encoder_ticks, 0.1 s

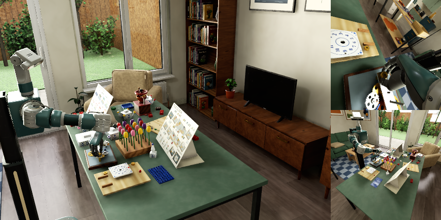R joints 80 23 -107 99 100 -100 -143, 379 -67 839, 0 1 -100, -76 -65 0, 15, tips 14 31 124, 23 62 125, 6 61 125, -10 40 64, -21 39 57. Torso joints 705. Base. Camera 90 -1713 1787, 39 84 -38, 90 -43 -4
2960,2310,825,3177,3185,912,426,15,14,31,124,23,62,125,6,61,125,-10,40,64,-21,39,57,705,0,0,2048

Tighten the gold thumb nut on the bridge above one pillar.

2932,2376,873,3148,3275,993,635,0,16,42,121,23,58,123,6,57,123,-10,40,61,-21,39,56,705,0,0,2048
